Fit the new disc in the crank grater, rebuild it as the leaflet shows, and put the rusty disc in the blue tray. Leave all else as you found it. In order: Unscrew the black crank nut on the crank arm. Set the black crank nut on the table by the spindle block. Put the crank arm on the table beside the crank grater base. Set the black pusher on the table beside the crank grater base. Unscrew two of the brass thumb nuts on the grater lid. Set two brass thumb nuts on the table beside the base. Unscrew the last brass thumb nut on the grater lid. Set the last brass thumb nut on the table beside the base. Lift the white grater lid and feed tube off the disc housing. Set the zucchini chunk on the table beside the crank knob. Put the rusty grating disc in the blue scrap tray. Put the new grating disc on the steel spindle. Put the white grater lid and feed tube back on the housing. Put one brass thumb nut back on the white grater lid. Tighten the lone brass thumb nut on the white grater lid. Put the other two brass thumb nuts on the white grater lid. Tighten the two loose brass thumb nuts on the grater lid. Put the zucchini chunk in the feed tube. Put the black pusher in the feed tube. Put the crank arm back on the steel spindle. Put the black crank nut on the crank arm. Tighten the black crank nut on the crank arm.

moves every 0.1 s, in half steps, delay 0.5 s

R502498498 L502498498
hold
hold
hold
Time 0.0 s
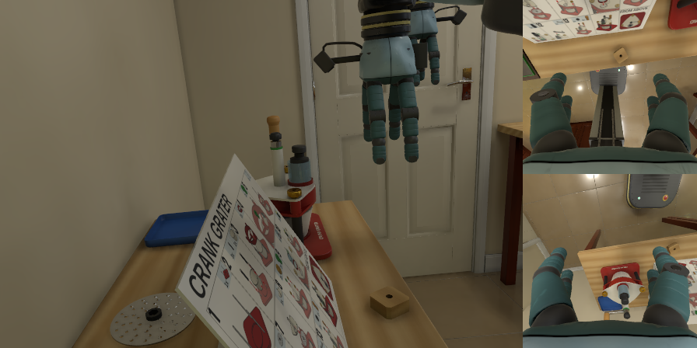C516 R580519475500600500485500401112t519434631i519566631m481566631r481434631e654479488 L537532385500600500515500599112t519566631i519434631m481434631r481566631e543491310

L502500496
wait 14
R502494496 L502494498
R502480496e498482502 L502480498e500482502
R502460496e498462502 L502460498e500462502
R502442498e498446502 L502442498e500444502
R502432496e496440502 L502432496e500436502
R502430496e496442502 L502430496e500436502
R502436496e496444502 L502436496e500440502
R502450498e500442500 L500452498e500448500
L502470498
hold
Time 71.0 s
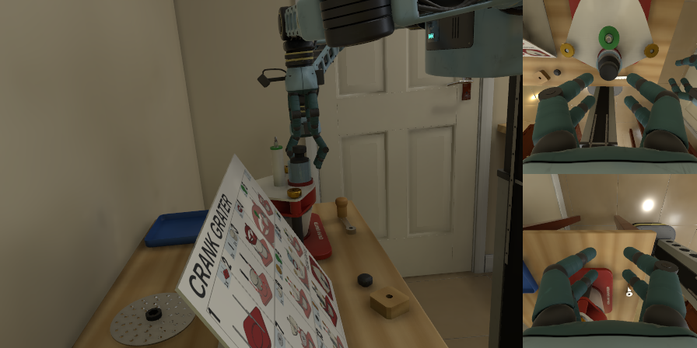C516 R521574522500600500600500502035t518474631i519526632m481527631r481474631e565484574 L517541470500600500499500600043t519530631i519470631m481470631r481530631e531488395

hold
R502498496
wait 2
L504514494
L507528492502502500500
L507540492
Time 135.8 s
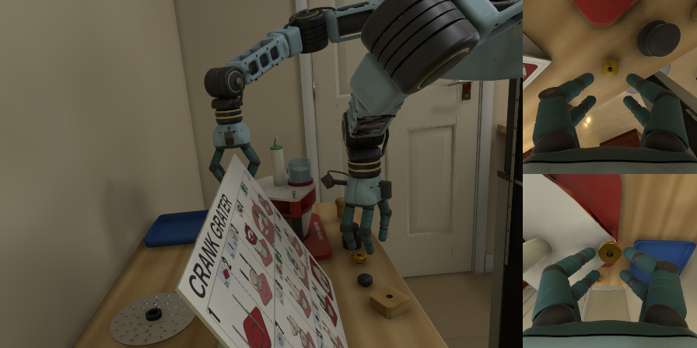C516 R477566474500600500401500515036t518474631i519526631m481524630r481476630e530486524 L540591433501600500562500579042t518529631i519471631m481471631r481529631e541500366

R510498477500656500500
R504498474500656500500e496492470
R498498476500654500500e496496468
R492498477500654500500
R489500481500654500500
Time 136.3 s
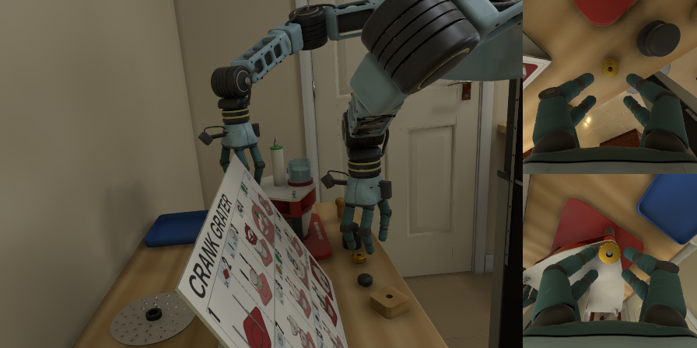C516 R480567471500600500465500594035t518474631i519526631m481526631r481474631e529485524 L540591433501600499562500579042t518529631i519471631m481471631r481529631e541500366

R485498483500656500500
R483498489502656500500
R480498493502656500500
R478500498502656500500
R480500503500656502500
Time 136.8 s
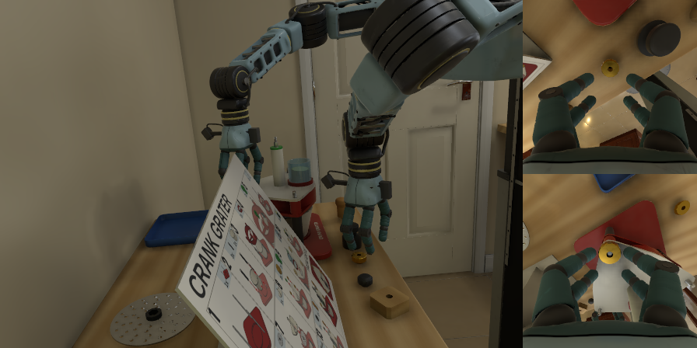C516 R480566466501600500564500577035t518474631i519526631m481526631r481474631e529484518 L540591433501600500562500579042t518529631i519471631m481471631r481529631e541500366

R479498509500656502500
R481498513500654502500
R485498517500654500500
R488498521500654500500
R492498524500656500500e502490502
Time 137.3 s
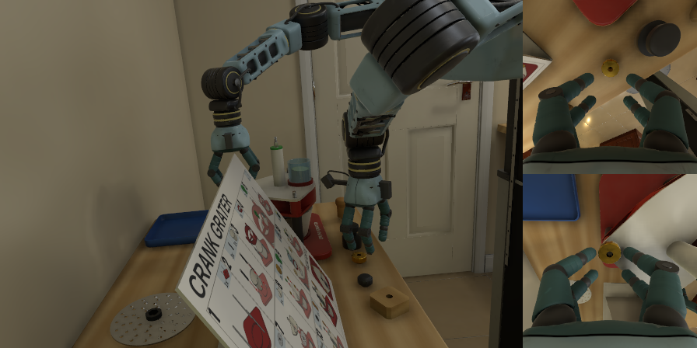C516 R475567465501600500598499482035t518474631i519526631m481526631r481474631e529485513 L540591433501600500562500579042t518529631i519471631m481471631r481529631e541500366

R498498524500656500500
R502498524500648500500
R505498518500608500500
R503498510500562500500
R504498504
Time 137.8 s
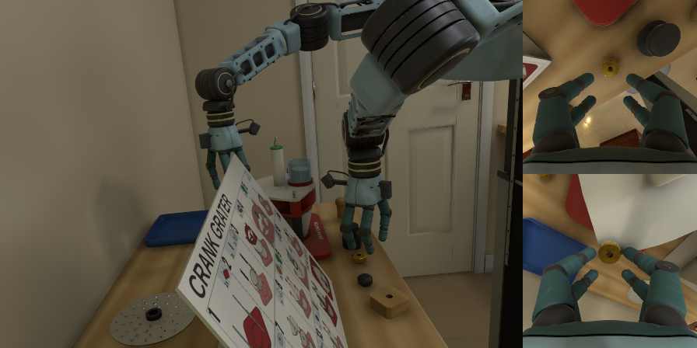C516 R472567468500600500533499406035t518474631i519526631m481526631r481474631e529485512 L540591433501600500562500579042t518529631i519471631m481471631r481529631e541500366

hold
hold
hold
Rt500510500i500490500m500495500r500505500
hold
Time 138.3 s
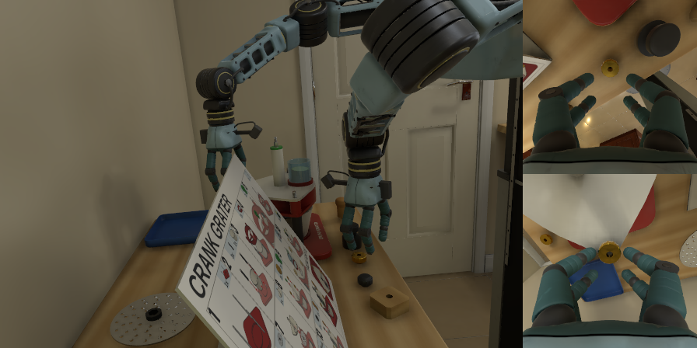C516 R472566471500600500466500406035t518474631i519526631m481526631r481474631e529483514 L540591433501600500562500579042t518529631i519471631m481471631r481529631e541500366

Rt500505500i500495500m500495500r500505500
Rt500499500i500501500m500495500r500505500
R502500500m500495500r500505500
Rt500505499i500493498m500496499r500504499
Rt500511497i500486496m500491496r500510496
Rt500515495i500479493m500485494r500516493
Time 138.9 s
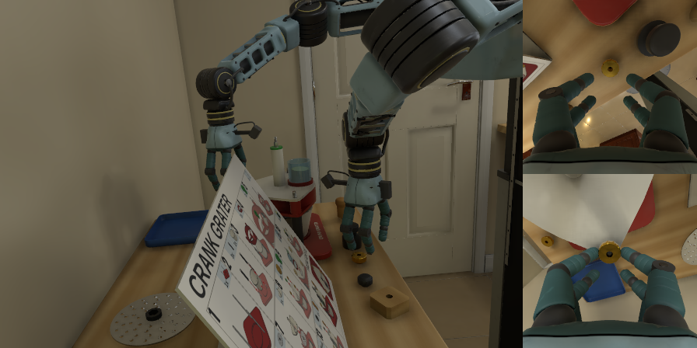C516 R472566471500600500465500406026t518479632i519521632m481522631r481478631e529482514 L540591433501600500562500579042t518529631i519471631m481471631r481529631e541500366

R502498496500476502500t500515495i500479492m500486494r500515494
R501498488500430502500r500509496
R501498482500386500500t500514495m500495498r500504498
R506498476500358500500
R510498477500346500500
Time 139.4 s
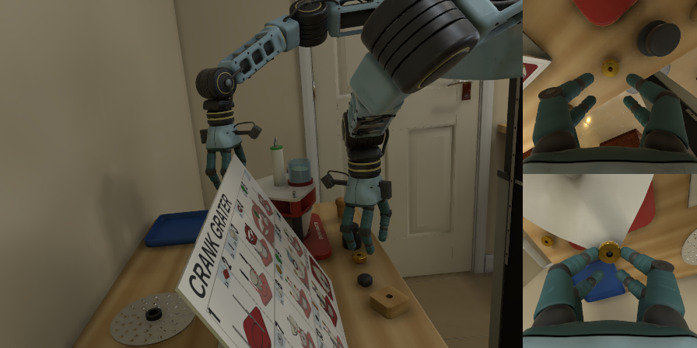C516 R472566471500600500465500406024t519480631i519520631m481513629r481487629e529483514 L540591433501600500562500579042t518529631i519471631m481471631r481529631e541500366

R514498477500344500500
R519498481500342500500
R523498484500342500500
R527498490500342500500
R528498494500342500500
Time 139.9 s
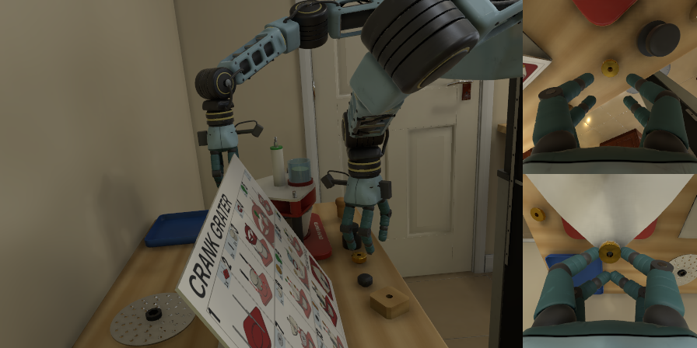C516 R472566468500600500523500403023t519480631i519520631m481507627r481494626e529484512 L540591433501600499562500579042t518529631i519471631m481471631r481529631e541500366

R528498500500342500500
R528498506500344500500
R525498510500344500500e502492524
R523498516500344500500
R521498519500342500500
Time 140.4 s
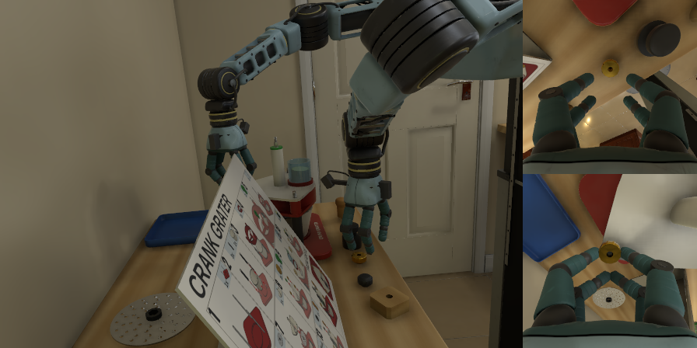C516 R475566465501600500596499473023t519480631i519520631m481507627r481494626e529485513 L540591433501600500562500579042t518529631i519471631m481471631r481529631e541500366

R516498523500342500500
R510498525500342498500
R506498526500342498500
R500498526500342500500
R494498526500342500500
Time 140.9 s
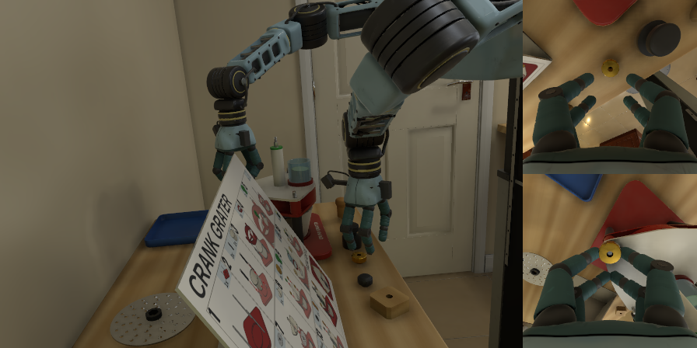C516 R479566466500600500570500572023t519480631i519520631m481507627r481494626e529484519 L540591433501600500562500579042t518529631i519471631m481471631r481529631e541500366

R490498523500342500500
R485498519500342500500
R481498515500342500500
R479498511500342500500
R478498504500342500500
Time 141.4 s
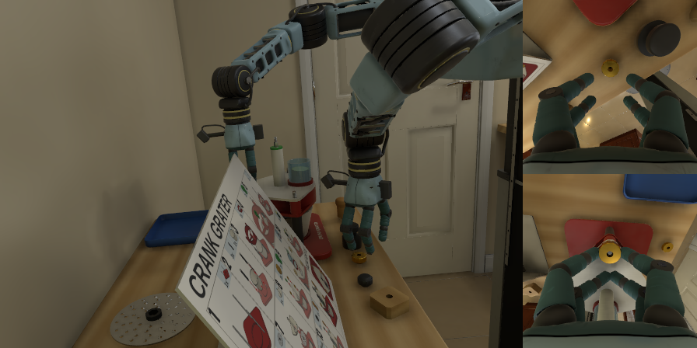C516 R481566470500600500470500596023t519480631i519520631m481507627r481494626e530485524 L540591433501600500562500579042t518529631i519471631m481471631r481529631e541500366

R478498500500342500500
R482498497500368500500
R488498497500414500500
R496498498
hold
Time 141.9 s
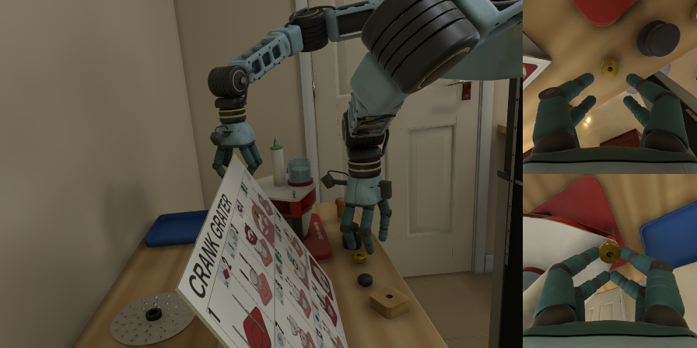C516 R477566474500600500402500520023t519480631i519520631m481507627r481494626e530487524 L540591433501600499562500579042t518529631i519471631m481471631r481529631e541500366

hold
hold
Rt500510496i500484494m500497498r500503498
R502498500500502500500t500504499i500494498m500499499r500501499
R504498500500504500500t500499500i500501500m500501500r500499500
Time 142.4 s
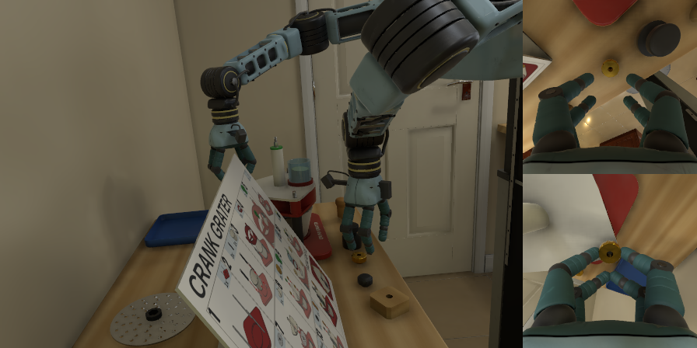C516 R474566473500600500412500453023t519480631i519520631m481507627r481494626e530488522 L540591433501600500562500579042t518529631i519471631m481471631r481529631e541500366

R504498500500506500500t500497500i500503500m500503500r500497500
R504498502500510500500t500495500i500505500m500505501r500495501
R506498502500520500500t500494500i500507500m500513503r500487503e500496500
R512498503500558502500t500497500i500503500m500514504r500486504
R520498503500600502500m500512503r500488503
R524500504500632500500t500501500i500499500r500492502
R526500500500646500500m500504501e500488506
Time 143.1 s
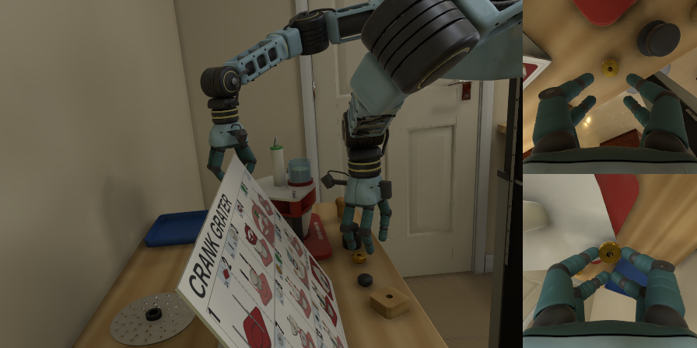C516 R474566473500600500411500454029t519477631i519523631m481509627r481492626e529488522 L540591433501600500562500579042t518529631i519471631m481471631r481529631e541500366

R525500494500652500500
R525498490500654500500
R523498486500656500500m500501500r500499500
R519498481500656500500
R514498479500656500500
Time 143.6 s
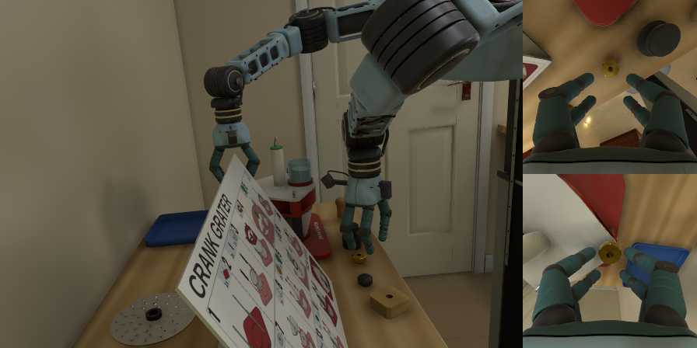C516 R476566474500600500400500505036t519474631i519526631m481524631r481476631e530487524 L540591433501600500562500579042t518529631i519471631m481471631r481529631e541500366

R508500476500656500500
R502498476500656500500e498496474
R498498476500654500500e496496468
R494498477500654502500
R489498479500654502500
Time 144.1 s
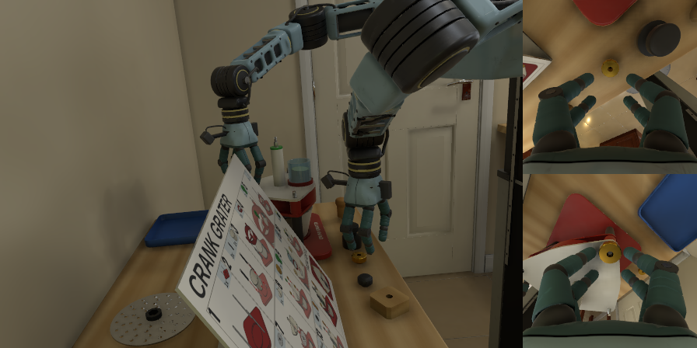C516 R480566471500600501455500589036t519474631i519526631m481525631r481475631e529485524 L540591433501600499562500579042t518529631i519471631m481471631r481529631e541500366

R485500485500656500500
R481498489500656500500
R480500493500656500500
R478498496500654500500
R480498503500654500500
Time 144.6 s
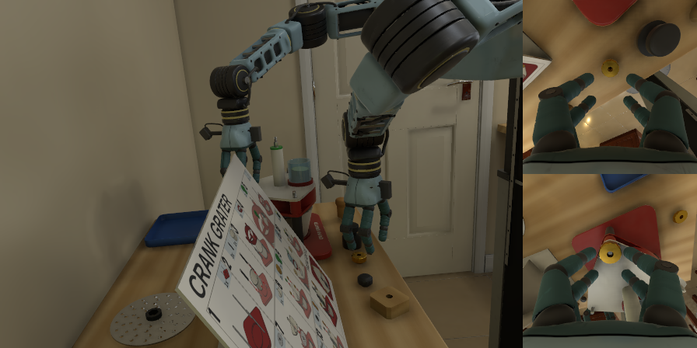C516 R480566467501600500555500584036t519474631i519526631m481525631r481474631e529484518 L540591433501600500562500579042t518529631i519471631m481471631r481529631e541500366

R479498509500654500500
R481498515500656502500
R485498517500656502500
R488498521500656500500
R492498524500654500500e498492498
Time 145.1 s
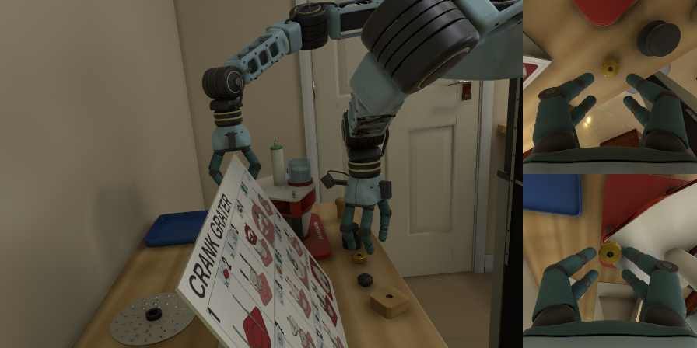C516 R476566464501600500600499493036t519474631i519526631m481525631r481474631e529485513 L540591433501600500562500579042t518529631i519471631m481471631r481529631e541500366

R498498526500654500500
R502498524500646500500
R505498518500608500500
R505498510500564500500
hold
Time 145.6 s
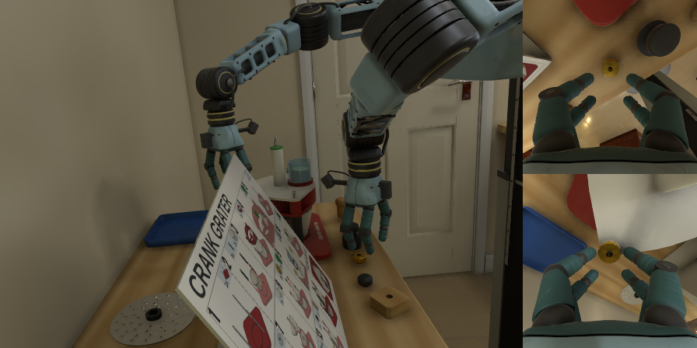C516 R472566467500600499543499410036t519474631i519526631m481525631r481474631e529485513 L540591433501600500562500579042t518529631i519471631m481471631r481529631e541500366

R502498502500508500500
hold
hold
hold
Rt500505500i500495500m500495500r500505500
